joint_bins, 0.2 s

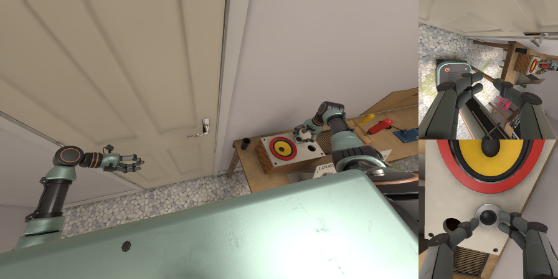R joints 19 47 48 44 -79 -50, 428 -643 962, 0 0 -100, 94 34 0, 34, tips 0 -25 144, 12 26 146, -12 25 146. L joints -3 38 103 79 -87 109, 415 254 1058, 4 -67 -75, 14 -73 66, 17, tips 0 17 145, 12 -16 147, -12 -17 147. Torso joints 924. Base. Camera 119 -15 1670, 50 -11 -86, -21 -98 0

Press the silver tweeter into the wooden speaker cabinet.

128 128 128 128 128 128 31 128 138 124 128 120 125 128 121 126 128 128 128 128 128 128 33 128 128 128 128 128 128 128 128 128 128 128 128 128
